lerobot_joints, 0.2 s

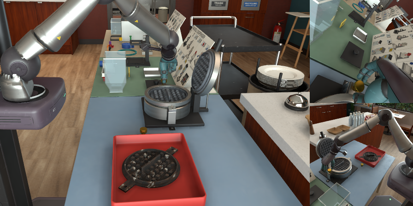R joints -15 50 20 78 27 38 -81, 536 362 110, 0 -1 -100, 5 100 -1, 32, tips 15 23 124, 24 70 125, 6 71 125, -10 40 66, -22 39 60. Torso joints 637. Base. Camera 468 -865 581, 2 90 -44, 100 -1 2
{"j1.pos": -14.9, "j2.pos": 49.7, "j3.pos": 19.9, "j4.pos": 78.1, "j5.pos": 27.0, "j6.pos": 38.3, "j7.pos": -80.5, "grip.pos": 34, "thumb_x.pos": 14.8, "thumb_y.pos": 23.2, "thumb_z.pos": 124.0, "index_x.pos": 23.6, "index_y.pos": 70.3, "index_z.pos": 125.0, "middle_x.pos": 5.9, "middle_y.pos": 70.7, "middle_z.pos": 124.8, "ring_x.pos": -10.2, "ring_y.pos": 40.3, "ring_z.pos": 65.7, "little_x.pos": -21.7, "little_y.pos": 39.3, "little_z.pos": 59.7, "t1.pos": 636.5, "forward.pos": 0.0, "left.pos": 0.0, "turn_left.pos": 0.0}

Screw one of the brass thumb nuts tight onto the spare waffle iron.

{"j1.pos": -14.6, "j2.pos": 60.2, "j3.pos": 24.4, "j4.pos": 58.7, "j5.pos": 17.5, "j6.pos": 66.2, "j7.pos": -99.8, "grip.pos": 34, "thumb_x.pos": 14.6, "thumb_y.pos": 22.9, "thumb_z.pos": 124.1, "index_x.pos": 23.6, "index_y.pos": 69.5, "index_z.pos": 125.0, "middle_x.pos": 5.9, "middle_y.pos": 70.1, "middle_z.pos": 124.8, "ring_x.pos": -10.3, "ring_y.pos": 40.3, "ring_z.pos": 65.7, "little_x.pos": -21.4, "little_y.pos": 39.3, "little_z.pos": 59.9, "t1.pos": 636.4, "forward.pos": 0.1, "left.pos": -0.1, "turn_left.pos": 0.0}
